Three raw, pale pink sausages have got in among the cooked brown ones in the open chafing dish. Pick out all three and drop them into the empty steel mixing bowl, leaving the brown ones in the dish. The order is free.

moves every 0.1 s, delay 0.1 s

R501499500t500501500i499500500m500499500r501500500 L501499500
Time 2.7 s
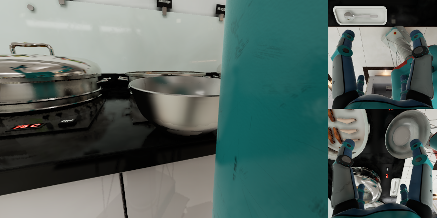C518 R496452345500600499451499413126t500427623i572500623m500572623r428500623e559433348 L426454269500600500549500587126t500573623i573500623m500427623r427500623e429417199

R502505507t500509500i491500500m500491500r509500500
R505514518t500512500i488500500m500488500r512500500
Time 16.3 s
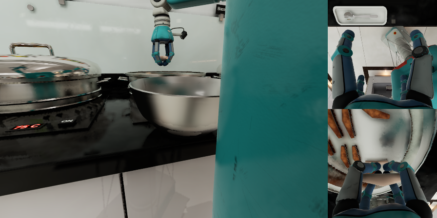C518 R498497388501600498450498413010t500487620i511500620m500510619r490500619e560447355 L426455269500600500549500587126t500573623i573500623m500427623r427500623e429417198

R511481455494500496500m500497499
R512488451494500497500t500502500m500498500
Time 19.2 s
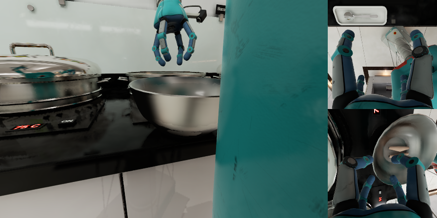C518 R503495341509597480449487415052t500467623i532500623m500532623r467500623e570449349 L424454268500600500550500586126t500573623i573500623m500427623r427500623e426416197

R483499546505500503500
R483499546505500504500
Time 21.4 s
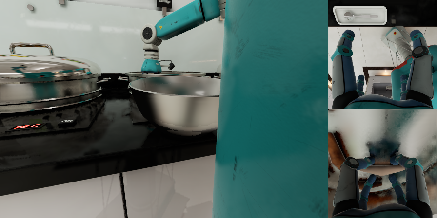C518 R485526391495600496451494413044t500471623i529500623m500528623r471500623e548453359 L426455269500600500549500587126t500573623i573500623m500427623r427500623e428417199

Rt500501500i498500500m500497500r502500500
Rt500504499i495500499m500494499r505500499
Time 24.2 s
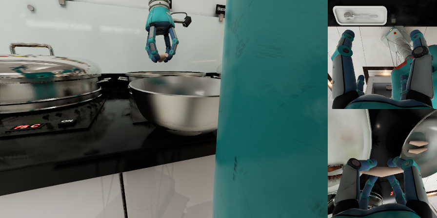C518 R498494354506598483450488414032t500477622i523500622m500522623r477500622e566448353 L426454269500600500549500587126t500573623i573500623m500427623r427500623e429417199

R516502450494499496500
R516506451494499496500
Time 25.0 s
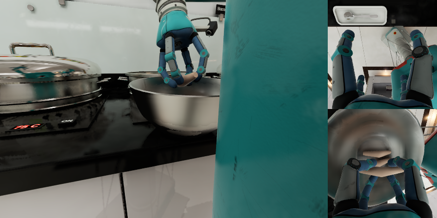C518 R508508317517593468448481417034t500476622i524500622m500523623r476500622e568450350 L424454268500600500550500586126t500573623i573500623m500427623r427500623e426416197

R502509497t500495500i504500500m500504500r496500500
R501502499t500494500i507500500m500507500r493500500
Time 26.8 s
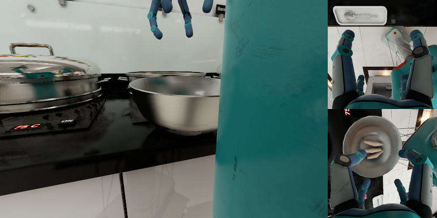C518 R507479323518592467449480417084t500451623i549500623m500549623r451500623e566446352 L426454269500600500549500587126t500573623i573500623m500427623r427500623e429417199

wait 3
R501500500
hold
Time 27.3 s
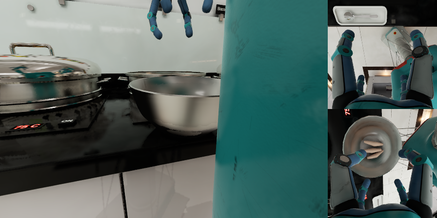C518 R506480323518592467449480417084t500451623i549500623m500549623r451500623e566446352 L426454269500600500549500587126t500573623i573500623m500427623r427500623e429417199

hold
hold
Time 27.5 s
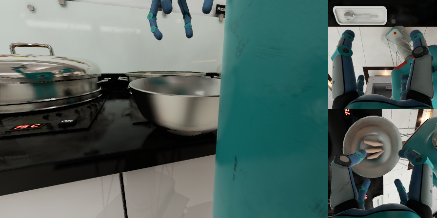C518 R507480323518592467449480417084t500451623i549500623m500549623r451500623e566446352 L426454269500600500549500587126t500573623i573500623m500427623r427500623e429417199

hold
hold
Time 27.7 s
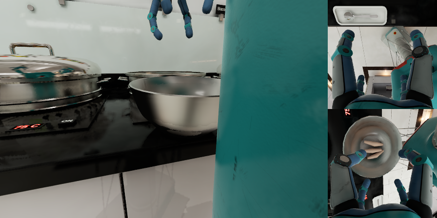C518 R507480323518592467449480417084t500451623i549500623m500549623r451500623e566446352 L426454269500600500549500587126t500573623i573500623m500427623r427500623e429417199

hold
hold
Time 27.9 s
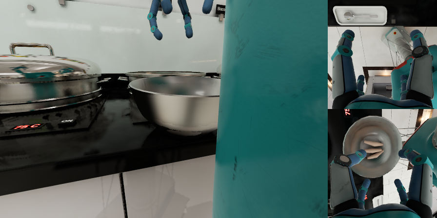C518 R507480323518592467449480417084t500451623i549500623m500549623r451500623e566446352 L426454269500600500549500587126t500573623i573500623m500427623r427500623e429417199

hold
hold
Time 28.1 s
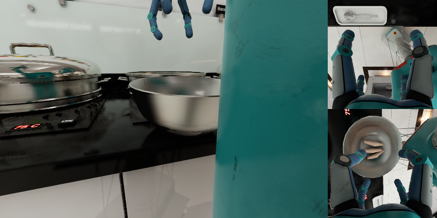C518 R507480323518592467449480417084t500451623i549500623m500549623r451500623e566446352 L426454269500600500549500587126t500573623i573500623m500427623r427500623e429417199

done
